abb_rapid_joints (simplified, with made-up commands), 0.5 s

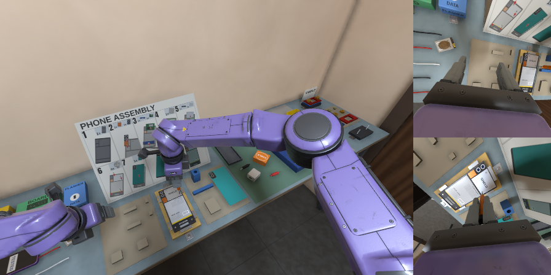R joints 105 10 63 76 87 84 -49, 543 -10 896, 0 0 -100, 99 -11 0, 11. L joints 141 55 26 136 47 57 85, 456 224 909, 49 -3 -87, 22 -96 15, 70. Torso joints 727. Base. Camera 132 -18 1450, 73 -17 -66, -22 -97 0
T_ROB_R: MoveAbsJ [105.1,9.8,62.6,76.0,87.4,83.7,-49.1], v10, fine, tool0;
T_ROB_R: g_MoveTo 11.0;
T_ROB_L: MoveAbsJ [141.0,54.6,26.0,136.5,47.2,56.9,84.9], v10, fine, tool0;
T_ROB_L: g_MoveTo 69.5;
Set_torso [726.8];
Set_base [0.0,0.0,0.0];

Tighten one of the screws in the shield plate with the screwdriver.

T_ROB_R: MoveAbsJ [105.5,10.2,62.4,76.9,87.7,83.5,-119.2], v10, fine, tool0;
T_ROB_R: g_MoveTo 0.0;
